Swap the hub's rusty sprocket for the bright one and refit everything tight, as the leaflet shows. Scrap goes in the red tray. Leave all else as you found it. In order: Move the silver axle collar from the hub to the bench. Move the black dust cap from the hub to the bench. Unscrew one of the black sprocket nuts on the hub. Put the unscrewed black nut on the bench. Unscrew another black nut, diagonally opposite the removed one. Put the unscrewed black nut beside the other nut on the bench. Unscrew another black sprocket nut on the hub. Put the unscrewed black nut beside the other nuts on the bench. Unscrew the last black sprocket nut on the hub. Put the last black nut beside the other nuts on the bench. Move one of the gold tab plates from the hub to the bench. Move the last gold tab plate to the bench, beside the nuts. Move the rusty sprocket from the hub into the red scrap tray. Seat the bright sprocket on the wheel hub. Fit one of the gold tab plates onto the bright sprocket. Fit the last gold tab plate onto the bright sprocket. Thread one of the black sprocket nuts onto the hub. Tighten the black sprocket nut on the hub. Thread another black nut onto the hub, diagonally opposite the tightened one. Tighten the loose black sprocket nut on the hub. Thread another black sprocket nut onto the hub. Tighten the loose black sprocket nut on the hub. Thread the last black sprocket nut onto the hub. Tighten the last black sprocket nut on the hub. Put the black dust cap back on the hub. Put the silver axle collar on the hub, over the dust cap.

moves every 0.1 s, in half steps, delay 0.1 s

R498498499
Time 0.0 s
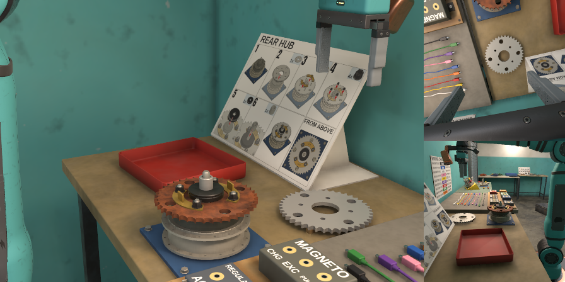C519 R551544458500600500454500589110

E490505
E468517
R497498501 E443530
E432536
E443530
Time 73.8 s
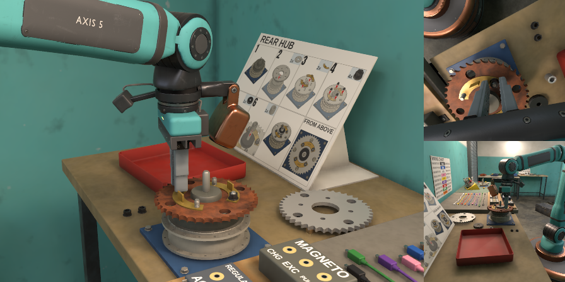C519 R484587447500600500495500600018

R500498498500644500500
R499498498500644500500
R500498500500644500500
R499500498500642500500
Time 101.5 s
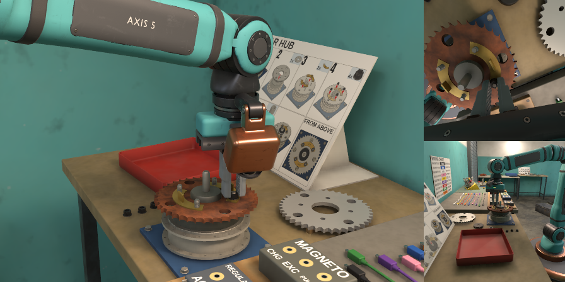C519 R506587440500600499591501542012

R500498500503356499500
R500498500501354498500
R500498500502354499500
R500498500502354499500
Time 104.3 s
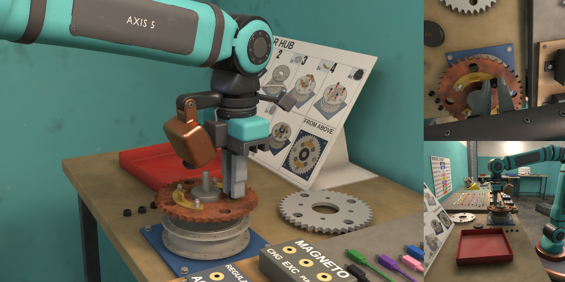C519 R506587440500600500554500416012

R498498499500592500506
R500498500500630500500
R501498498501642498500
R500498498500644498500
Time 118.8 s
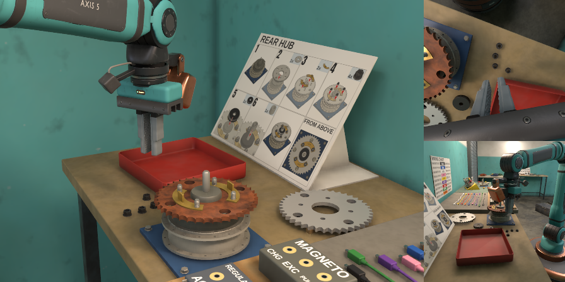C519 R472581470500600500407500536013

R560496349500398500500
R558500353498402500500
R546516383498414500500
R531532418498430498500
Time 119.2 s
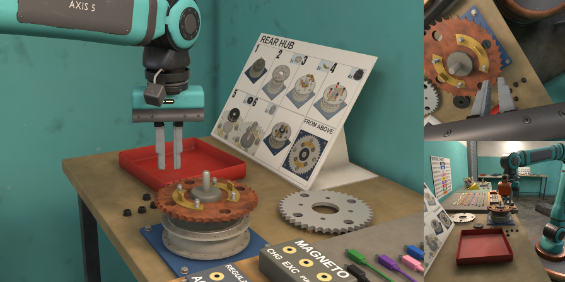C519 R482580446499600501403500478013

R515542456499456498500
R506540481
R501526494
R499514497500498500487
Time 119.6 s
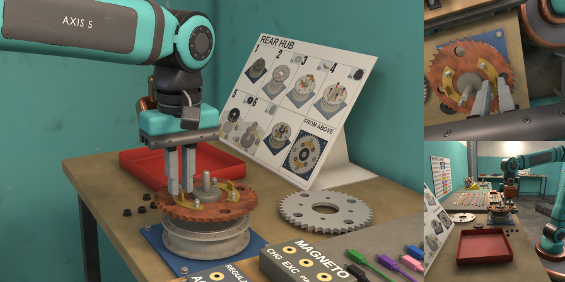C519 R485587438500600500411500454013

R498502499500500500500
hold
hold
hold
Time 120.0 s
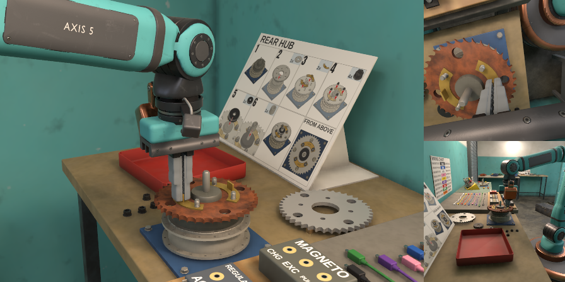C519 R485588438500600500411500454002

hold
R499488497
R498476499
R500460500
R503448506
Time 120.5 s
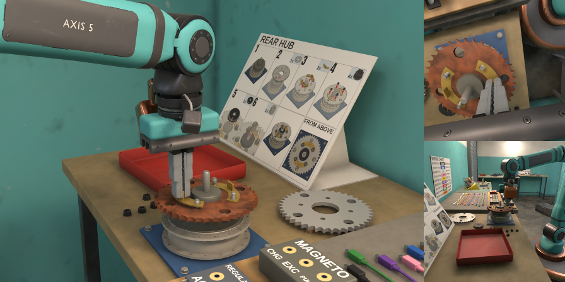C519 R485585438500600500411500454002

R520436531
R540432561
R563448596
R579472620
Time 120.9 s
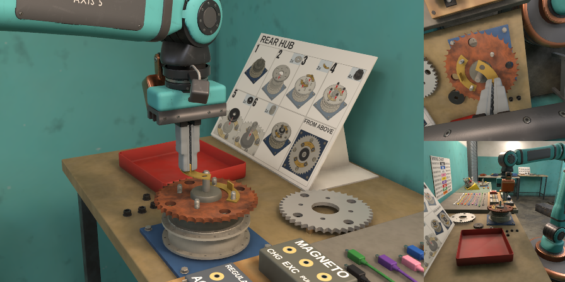C519 R491575447500600500411500454002

R588490634
R591500637
R591504637
R589512636
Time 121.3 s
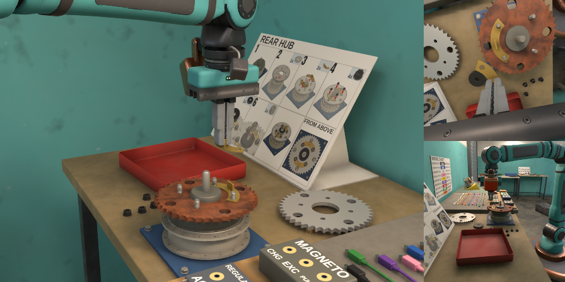C519 R506574469500600500411500454002

R586536630
R577568617
R560606588
R539632559
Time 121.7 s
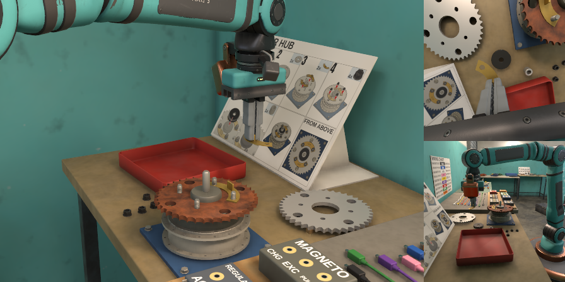C519 R519583489500600500411500454002

R521636529
R508626511
R502594501
R497564496
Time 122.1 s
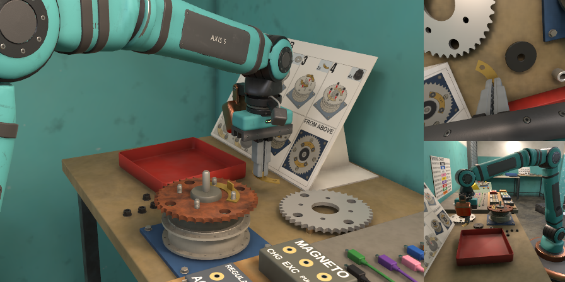C519 R522605494500600500411500454002

R497532496
R499512497500500500514
R499502497
hold
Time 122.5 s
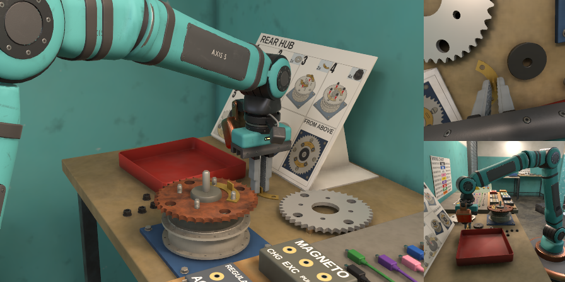C519 R522609494500600500411500454016

hold
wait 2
R499482497
R499462497
R499424497
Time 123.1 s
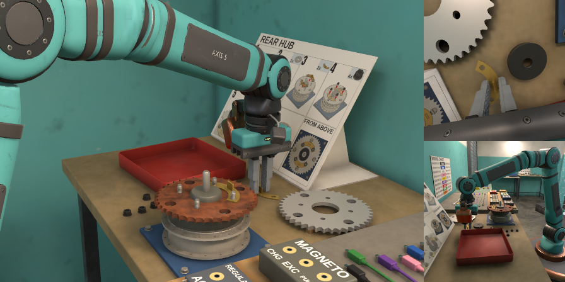C519 R522608493500600500411500454016

R497394492
R491372475
R480370447
R466396410
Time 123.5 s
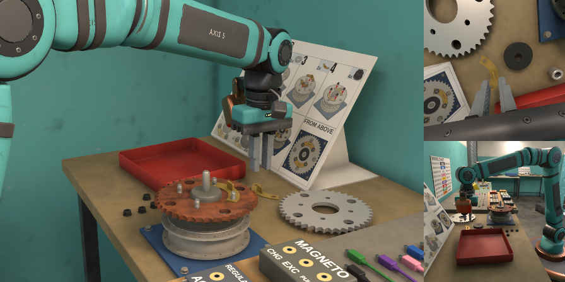C519 R521592492500600500411500454016

R456430380
R449464361
R446484352
R444494351
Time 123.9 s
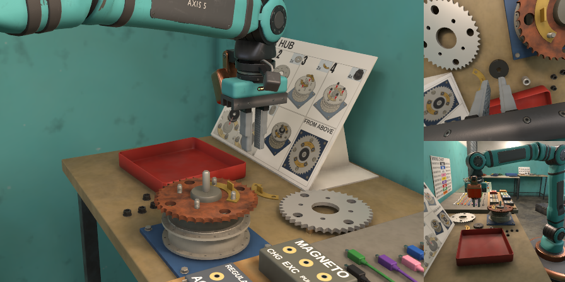C519 R514581473500600500411500454016

R447500360
R459516393
R473532430500500500497
R486542466
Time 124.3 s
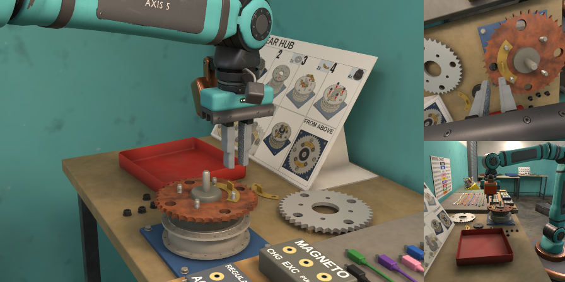C519 R506582451500600501411500454016

R494538486
R497524494
R499510497500500500487
hold
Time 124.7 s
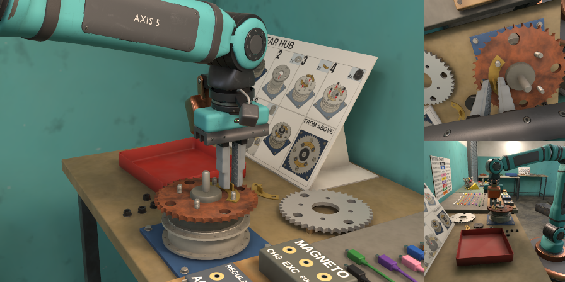C519 R505588449500600500411500454004

hold
hold
R498488499
R498476499
R498460499
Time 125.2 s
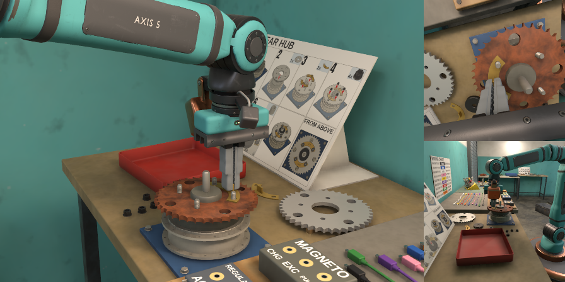C519 R505587449500600500411500454002

R494450503
R474436520
R446430544
R412446569
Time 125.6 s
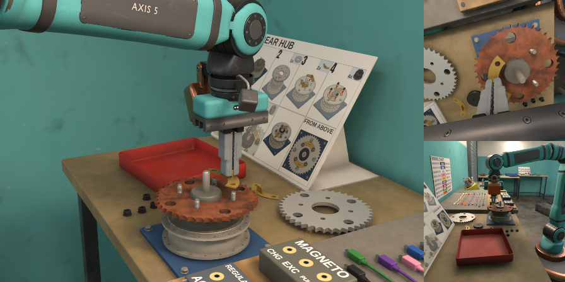C519 R503579450500600500411500454002

R389468589
R375488597
R372496603
R370504602
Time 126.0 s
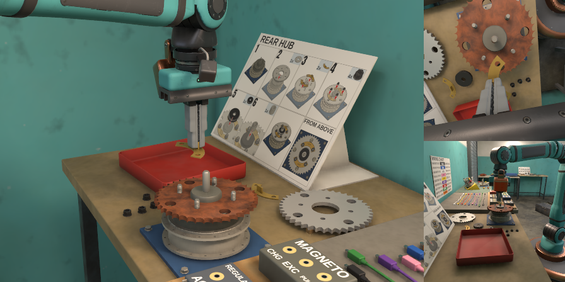C519 R486574465501600500411501454002

R372516603
R380542596
R392570586
R418606563
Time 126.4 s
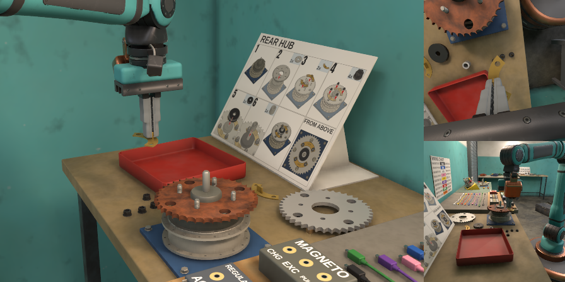C519 R465578482501600500411501454002

R444632543
R471638521
R487626507
R496594498
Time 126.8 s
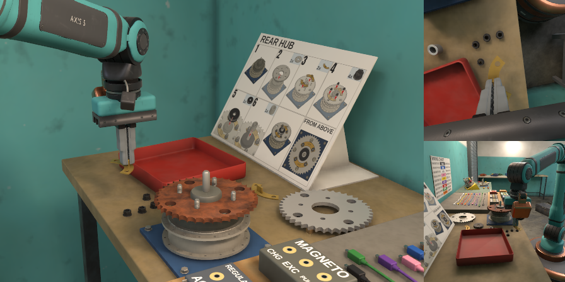C519 R456598489500600500411500454002

R497562496
R499530497
R499512497500500500514
hold
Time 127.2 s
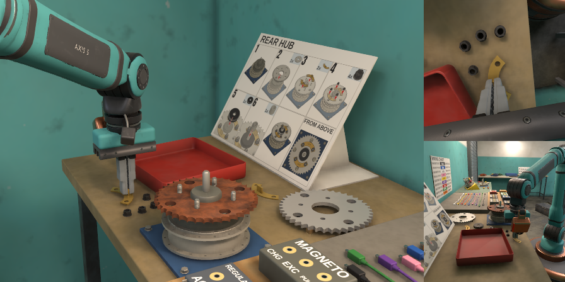C519 R456609489500600500411500454002

hold
hold
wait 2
R499478497
R499454497500502500500
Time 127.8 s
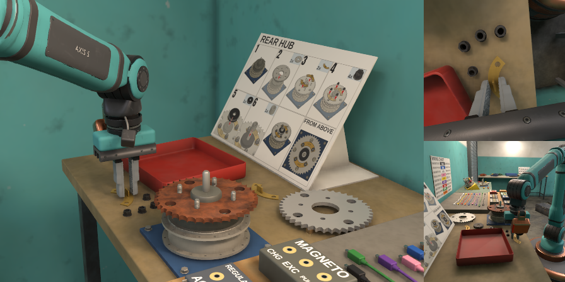C519 R456609489500600500411500454016

R500412491501512498500
R501382480503524495500
R504366451504536487500
R508374418507546479500
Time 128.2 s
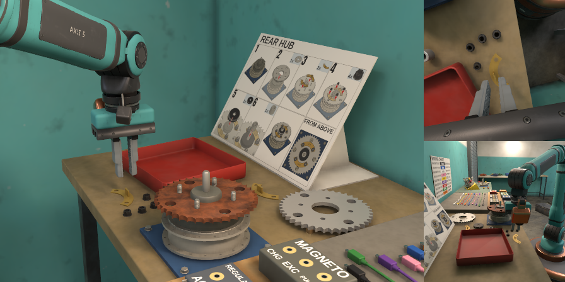C519 R456593486503600501407503464016

R514408381508550469500
R518442355508552461500
R521476347506550448500
R522496354504544436500
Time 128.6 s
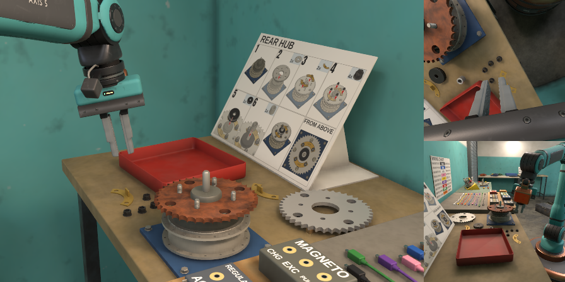C519 R459580465523597502403523493016

R521512383500534426500
R521518416497524420500
R518522449493514418500
R516520471492508418500
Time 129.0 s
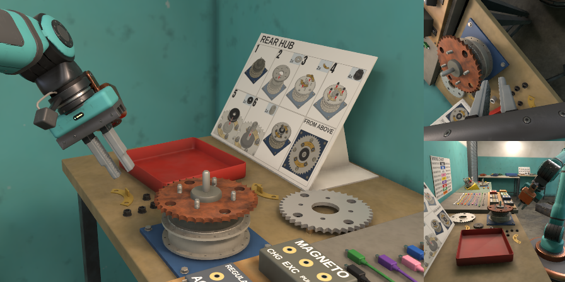C519 R463583449561579494421561508016

R513520485490504421500
R509520493492502420500
R510520497491500420500
R514520498491498419500
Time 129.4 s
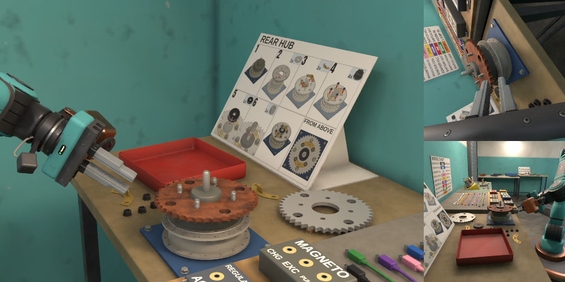C519 R465587447589544489456590505016

R530518496491500421500
R546516495491500429500
R555510491494500450500
R555506490
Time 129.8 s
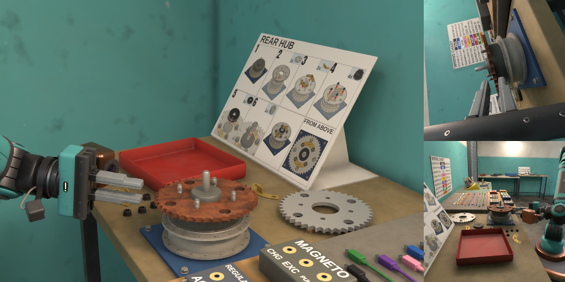C519 R471590447599504489496600501016

R551500490499500490500
R546498491
R535494495498500501500
R523488492500500504500
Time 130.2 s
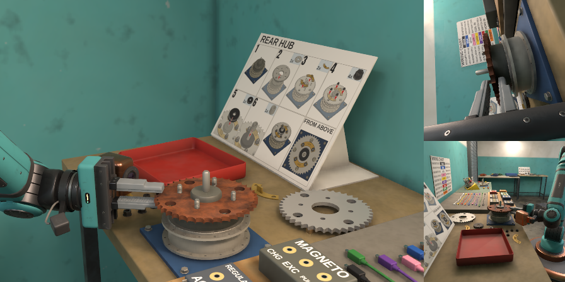C519 R480590445599500488500600500016

R512482497501500508500
R502478497502500511500
R498476498502500511500
R500476496502498510500
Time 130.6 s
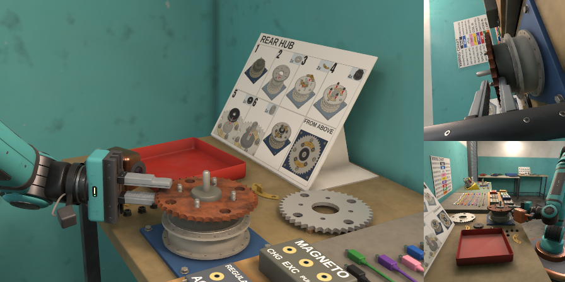C519 R481587445599505488495600500017

R504482496500500508500
R510488495
R514494497500500502500
R516494495
